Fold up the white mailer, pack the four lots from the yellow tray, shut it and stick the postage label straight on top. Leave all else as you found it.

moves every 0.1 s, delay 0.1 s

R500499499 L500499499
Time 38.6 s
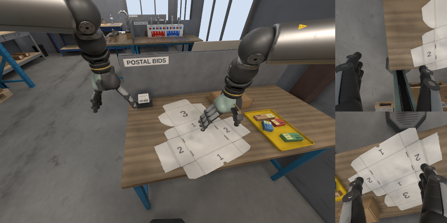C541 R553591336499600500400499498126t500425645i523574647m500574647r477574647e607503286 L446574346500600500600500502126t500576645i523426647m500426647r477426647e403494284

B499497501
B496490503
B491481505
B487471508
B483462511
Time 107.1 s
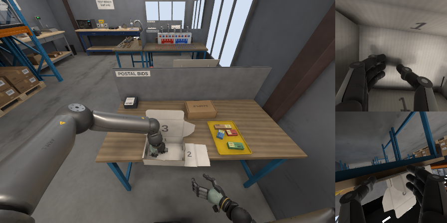C541 R546687315449538577414483452070t500456645i523543646m500543647r477543646e626600261 L485678354504598520600496500023t500521645i523479646m500480646r477480647e424567319

R500500521
R500499526500500498500
R500499524500499497500 Lr500484505
R500499518501498497500
R501496511501496494500
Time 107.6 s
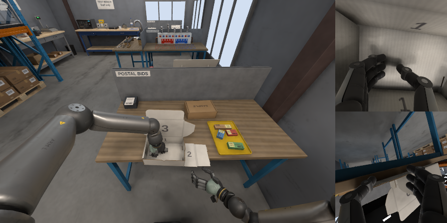C541 R547687326449537578414485451070t500456645i523543646m500543647r477543646e625600264 L485678354504598520600496500023t500521645i523479646m500480646r477480647e424567319

R501493504501493491500e507483507
R501487501501491489500
R501482501502490487500t500499500
R501479501502488486500
R500479501502487486500
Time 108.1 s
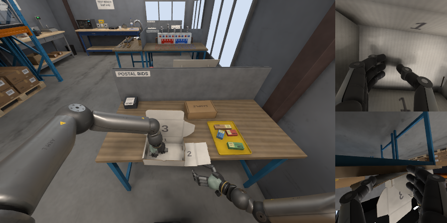C541 R548681327446545571421502439070t500456645i523543646m500543646r477543646e629591267 L485678354504598520600496500023t500521645i523479646m500480646r477479647e424567319

R500479501501487486500
R498481501500487486500
R497482502499487487500
R496482503499486487500
R495483503498486487500
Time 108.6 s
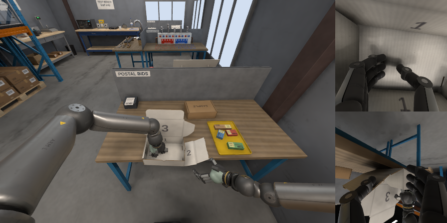C541 R547671327444559558440520422070t500455645i523543646m500543646r477543646e636576264 L485678354504598520600496500023t500521645i523479646m500480646r477479647e424567319

R494483504498486486500
R493484504499486486500t500502500i500499500m500499500r500499500
R491484504500485487500t500506500i500497500m500497500r500497500
R489485504501485487500t500509499i500495500m500495500r500495500
R488485505502486487500t500510499i500494500m500494500r500494500e493490520
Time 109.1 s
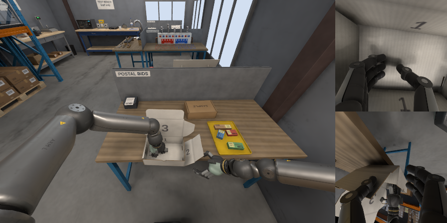C541 R544663329447573543469530410066t500458645i523542646m500542647r477542646e637568266 L485678354504598520600496500023t500521645i523479646m500480646r477479647e424567319

R487487505502486488500t500498500i500501500m500501500r500501500e490490524
R486489505502486488500t500494500i500502500m500502500 Lr500485504
R486491505503486488500t500492500r500503500
R487493505504486488500t500493500
R487493506505485488500t500494500i500501500m500501500r500501500
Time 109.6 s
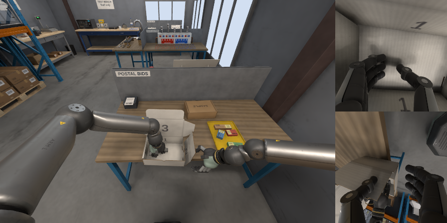C541 R538657331454582534500538408065t500458645i523541646m500541647r477541646e633563278 L485679353504598520600496500023t500521645i523479646m500480646r477479646e424567318

R487494505506485489500 Lr500485505
R487496505507486489500t500496500i500502500m500502500r500502500
R488498505507487489500
R488499505508486490500t500495500i500503500m500503500r500503500
R489500505508486491500 Lr500485506
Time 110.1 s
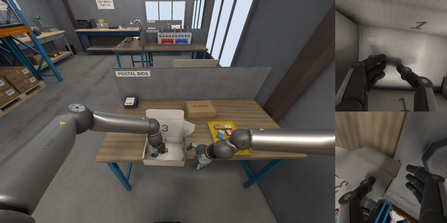C541 R532655334463587533533545417071t500454645i523542646m500542646r477542646e625560290 L485679353504598520600496500023t500521645i523479646m500480646r477479646e424567318

R491501505509487492500t500494500i500504500m500504500r500504500
R491502505510487492500e489499512
R490504505510486492500t500494500i500504500m500504500r500504500e488498513
R490504506509485491500e487500513
R490506506507485491500t500495500i500503500m500503500r500503500e486501513
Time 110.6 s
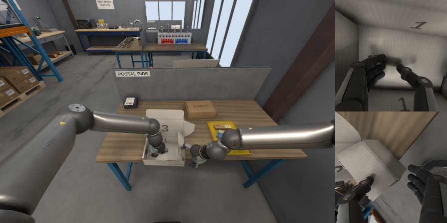C541 R528657337468586539559551438080t500450645i523547646m500547647r477547647e619560297 L485679353504598520600496500023t500521645i523479646m500480646r477479646e424567318

R489508508506485491500
R489510509504485490500t500496500i500502500m500502500r500502500
R491512508503485489500
R492512508503486489500t500504500i500498500m500499500r500499500
R494512507503488490500t500510500i500496500m500496500r500496500
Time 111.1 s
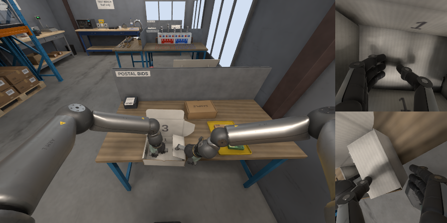C541 R524661341472588539580544460085t500446645i523549646m500549647r477549647e610560305 L485679353504598520600496500023t500521645i523479646m500480646r477480646e424567318

R496512507502490490500t500517500i500493500m500493500r500493500
R497512506502491490500t500524498i500489500m500489500r500489500
R497510505502492491500t500522498i500490500m500490500r500490500 Lr500484506
R498510504501493491500t500523496i500488499m500488499r500488499
R500509503500494492500t500496500i500500501m500499500r500499500
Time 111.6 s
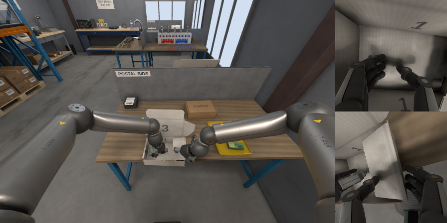C541 R522667344481590539593529479057t500464644i523538646m500538647r477540647e600560312 L485679353504598520600496500023t500521645i523479646m500480646r477480646e425567318

R500507503500494493500t500492501i500503500m500502500
R501507503500495493500t500492501i500502500m500502500r500498500
R500506502500496493500t500494501r500498500
R499506502500496493500t500499501i500496500m500496500r500496500 Lr500483505
R499506502500495493500t500503500i500499500m500499500r500499500
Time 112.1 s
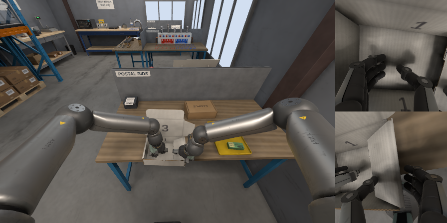C541 R522670346488592537598517489059t500460645i523537646m500537646r477537646e592560315 L485678353504598520600496500023t500521645i523479646m500480646r477480647e424567318

R499506501499496494500t500507499i500498500m500498500r500499500
R500506501497497495500t500507499m500498500r500499500
R500507501496498496500t500507500i500498500r500498500
R501508501494499497500t500506500i500497500m500497500r500497500e487498504
R501508501493499497500t500505500i500497500m500497500r500497500e490499504
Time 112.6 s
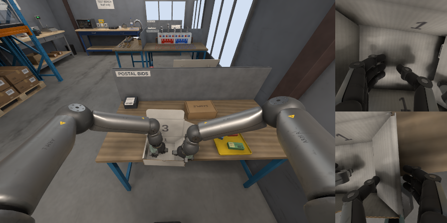C541 R522673346494594532600508495051t500466644i523535646m500534646r477535646e586560318 L485678353504598520600496500023t500521645i523479646m500480646r477480647e425567318

R502507501493499497500t500505500i500496500m500497500r500497500 Lr500483505
R501507501493500497500m500497500r500497500
R502506501493500497500t500504500i500497500m500497500r500497500
R502505501495500496500t500504500i500497500m500497500r500496500
R502504500495500496500t500504500i500497500m500497500
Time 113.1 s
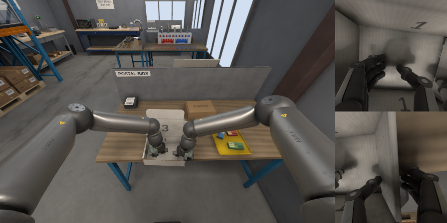C541 R523677346499598520600502495043t500470644i523530646m500530646r477531647e581560319 L485678353504598520600496500023t500521645i523479646m500480646r477480647e425567318

R502504500496500496500t500504500i500497500m500497500r500497500
R502503500496500496500t500504500i500497500m500497500r500497500
R503503500496500496500t500504500i500497500m500497500r500497500
R503502501496500496500t500505499i500497499m500497499r500497499
R503502501497500497500t500506498i500496499m500496499r500496499 Lr500482504
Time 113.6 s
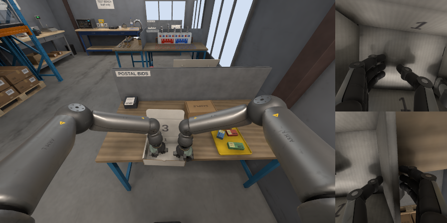C541 R524678346506599513600495495036t500473644i523526646m500526646r477526646e576561321 L485678353504598520600496500023t500521645i523479646m500480646r477480647e425567318

R504501500498500500500t500507498
R505500500499500503500t500508498i500497500m500497500r500497500
R505500500500500504500t500509498r500498500
R505499500501500503500t500510498i500498500m500498500r500498500
Rt500512497i500497499m500497499r500497499 Lr500481506
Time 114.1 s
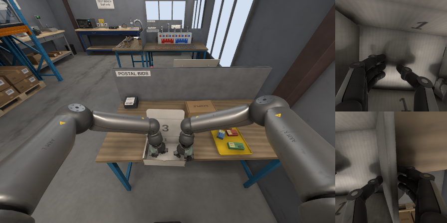C541 R525678346503599510600498495032t500473644i523523646m500523646r477523646e578561320 L486678353504598520600496500023t500521645i523479646m500480646r477480645e425567318

Rt500513496i500497499m500497499
R503500500500500500500t500515496i500497499m500497499r500497499
Rt500515496i500497500m500497500r500497500
Rt500516496r500497500
Rt500516495i500497500m500497500r500497500
